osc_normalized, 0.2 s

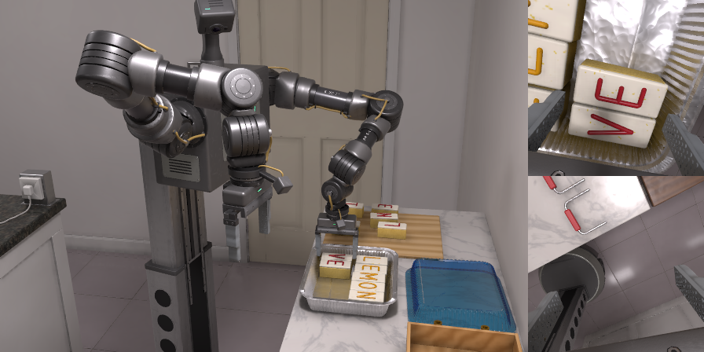R 412 -480 420, 0 0 -100, 0 -100 0, 110. L 360 143 76, 0 0 -100, -97 -24 0, 96. Base. Camera 910 -1368 932, -43 83 -35, 89 45 -3

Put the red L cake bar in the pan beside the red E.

[0.000, 0.000, 0.000, 0.000, 0.000, 0.000, -1.00, 0.054, 0.182, 0.114, 0.000, 0.000, 0.000, -1.00, 0.000, 0.000, 0.000]
